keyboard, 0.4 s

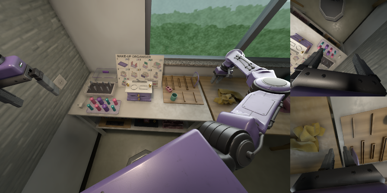R 545 548 541, 0 100 1, -100 0 6, 30. L -356 256 187, 0 100 1, -90 0 -44, 94. Base. Head -26 54. Camera 728, 0 81 59, 100 0 0

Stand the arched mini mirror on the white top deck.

B 97 0 0.0
